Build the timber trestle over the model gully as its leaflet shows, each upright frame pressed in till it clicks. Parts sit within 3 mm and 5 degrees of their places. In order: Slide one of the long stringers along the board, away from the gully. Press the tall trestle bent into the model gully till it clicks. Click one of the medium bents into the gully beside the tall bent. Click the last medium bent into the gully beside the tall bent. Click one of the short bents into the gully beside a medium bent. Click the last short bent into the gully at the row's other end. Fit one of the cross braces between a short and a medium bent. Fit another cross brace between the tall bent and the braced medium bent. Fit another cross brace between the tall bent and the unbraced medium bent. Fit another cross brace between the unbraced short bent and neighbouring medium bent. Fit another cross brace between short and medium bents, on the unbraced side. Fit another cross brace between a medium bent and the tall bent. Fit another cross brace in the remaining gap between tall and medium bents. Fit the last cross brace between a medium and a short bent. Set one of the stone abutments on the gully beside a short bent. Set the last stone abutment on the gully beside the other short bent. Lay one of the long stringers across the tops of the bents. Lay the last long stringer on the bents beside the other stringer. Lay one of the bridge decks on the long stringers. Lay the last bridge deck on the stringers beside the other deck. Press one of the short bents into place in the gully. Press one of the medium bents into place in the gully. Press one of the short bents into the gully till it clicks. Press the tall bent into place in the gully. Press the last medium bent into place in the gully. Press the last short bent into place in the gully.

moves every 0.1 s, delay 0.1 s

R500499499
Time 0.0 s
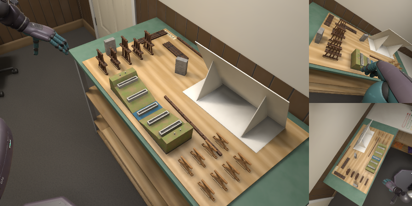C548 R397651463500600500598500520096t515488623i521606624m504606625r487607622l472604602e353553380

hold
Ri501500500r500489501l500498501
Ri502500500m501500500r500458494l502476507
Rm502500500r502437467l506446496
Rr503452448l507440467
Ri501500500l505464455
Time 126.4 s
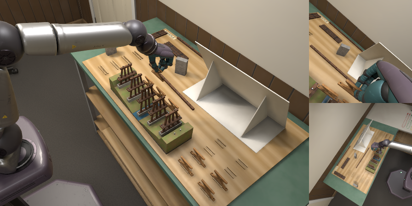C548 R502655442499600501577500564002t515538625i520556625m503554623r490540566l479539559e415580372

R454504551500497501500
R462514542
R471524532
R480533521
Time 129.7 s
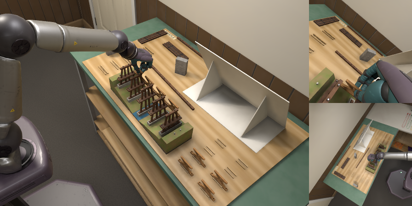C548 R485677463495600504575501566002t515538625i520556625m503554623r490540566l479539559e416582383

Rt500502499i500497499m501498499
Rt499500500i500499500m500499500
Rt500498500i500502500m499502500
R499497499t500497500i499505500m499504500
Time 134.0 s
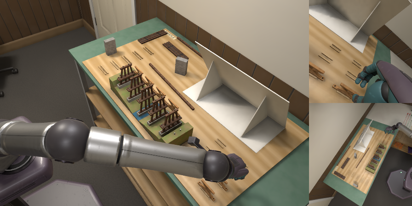C548 R557694350501600500582500557021t515529625i524565625m506565625r490540566l479539559e451619334

R498517501
R498512501
R499506500
hold
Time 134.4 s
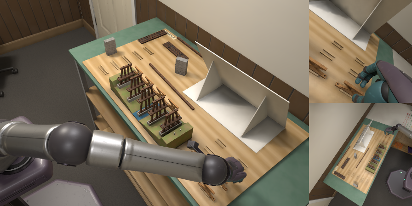C548 R557700350500600500582500557021t515529625i524565625m506565625r490540566l479539559e452621334

hold
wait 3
R498499501
hold
R498498501
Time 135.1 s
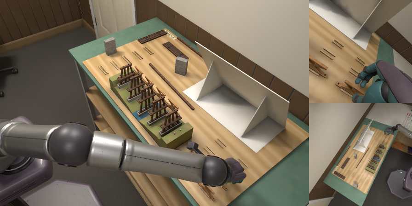C548 R557701350500600500582500557021t515529625i524565625m506565625r490540566l479539559e452621334

R498498501
hold
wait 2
Rt500506500i498497500m499497500
hold
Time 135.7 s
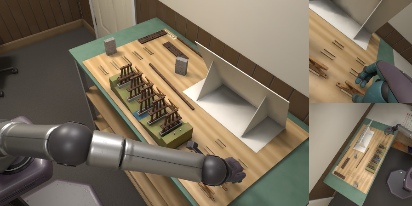C548 R557701350500600500582500557021t515529625i524565625m506565625r490540566l479539559e452621334

Rt501506500m499496500
Rt501507499i500497500m499496499
Rt501507499i500497500m499496499
Ri500497500m499495499
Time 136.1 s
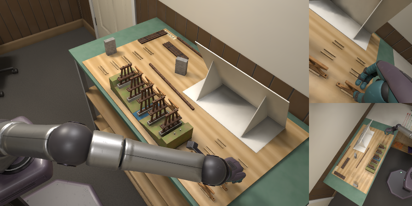C548 R557701350500600500582500557010t515536624i522561625m505560625r490540566l479539559e452621334

Ri499497500m499496499
Rt500503500i499496500m499495499
Rt500505499i500495499m500495498
Rt500508498i500494498m501495498
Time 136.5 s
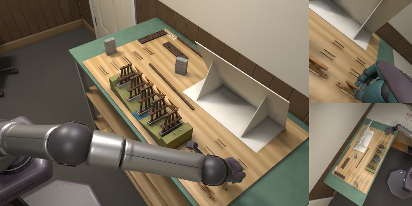C548 R557701350500600500582500557003t516539625i521558625m503557624r490540566l479539559e452621334

Rt500507498i500494498m501494497
Rt499507498i499494498m501494497
Ri499494498
hold
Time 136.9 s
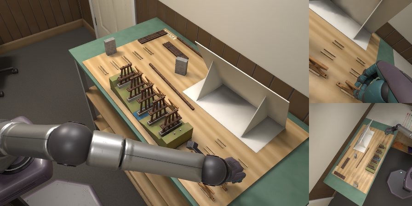C548 R557701350500600500582500557002t515538625i521556625m504555624r490540566l479539559e452621334

R499494500
R499486500
R499478500
R499474500
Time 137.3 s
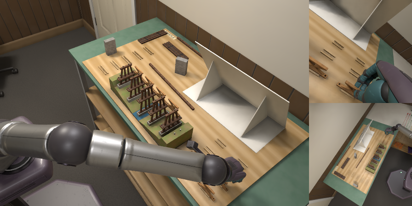C548 R557699350500600500582500557002t515538625i521555625m504555624r490540566l479539559e452620334

R499478500
R499485500
hold
hold
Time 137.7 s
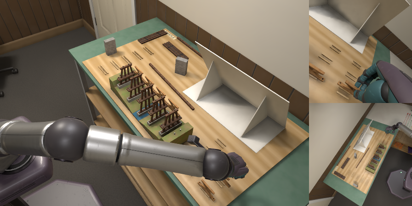C548 R557692350501600500582500557002t515538625i521555625m505554623r490540566l479539559e451618335

hold
hold
R496489503
R491478507
R482466516499500501500
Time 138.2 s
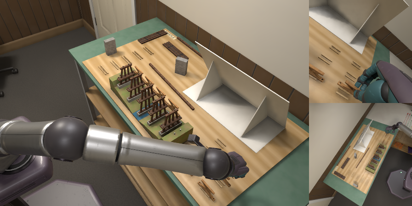C548 R557691350500600500582500557002t515538625i521555625m505554623r490540566l479539559e451617335

R473460524
R465459532499499502500
R461460536499499502500
R458461539499499503500
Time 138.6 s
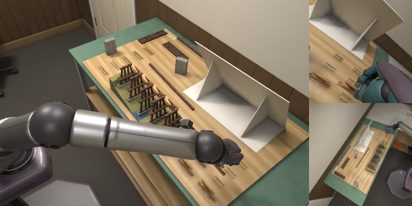C548 R550680357500600499582501557002t515538625i521555625m505554623r490540566l479539559e444606338

R457463540500499503500
R456465541500498503500
R455467542499498503500e464469517
R454470542
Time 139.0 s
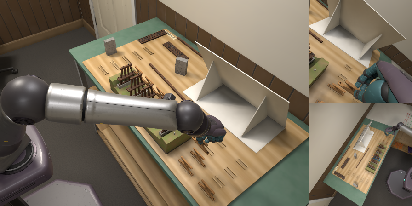C548 R537668370497600499581503558002t515538625i521555625m505554623r490540566l479539559e433593344

R453472543499499503500
R452476544
R452480544500499503500
R452489544499498503500
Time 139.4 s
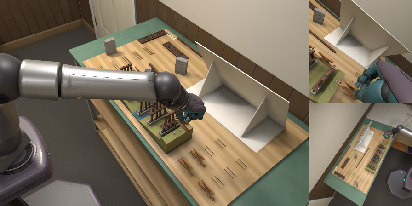C548 R522659384494600497580506559002t515538625i521555625m505554623r490540566l479539559e421584350

R455498541499498504500
R462511535
R471521526
R481530517
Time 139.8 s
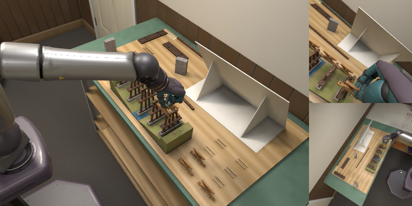C548 R508657398491600496579509561002t515538625i521555625m505554623r490540566l479539559e411579356

R488535510
R493533505
R496528502
R498518500
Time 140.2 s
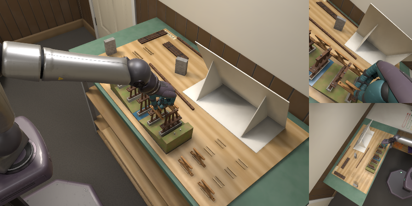C548 R503668403490599496579510561002t515538625i521555625m505554623r490540566l479539559e412579357

R498509499
hold
hold
hold
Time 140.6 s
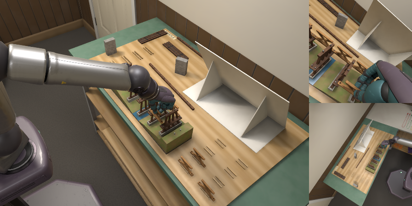C548 R502672403490599496579510561002t515538625i521555625m505554623r490540566l479539559e413580357

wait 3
R499500499
hold
hold
R500502499
R500504500
R500505500
R500505500
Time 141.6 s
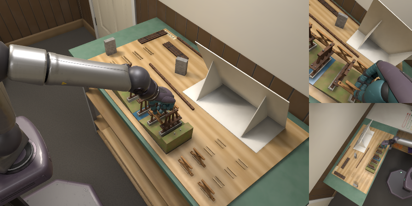C548 R502673403490599496579510561002t515538625i521555625m505554623r490540566l479539559e414580357

R499505499
R499505499
R499505499
R499505499
